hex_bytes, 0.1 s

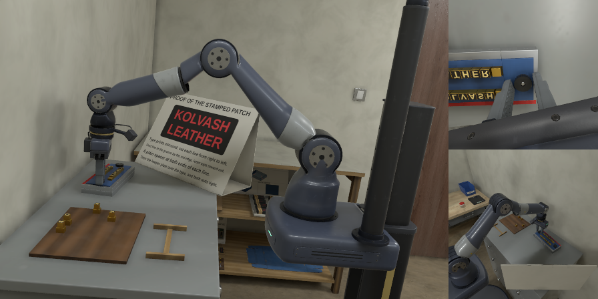R -314 386 1093, 0 100 0, 19 0 -98, 31. Base. Camera 1379, 3 23 97, 99 -11 0

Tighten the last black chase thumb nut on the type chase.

800800800800800800A47800800800
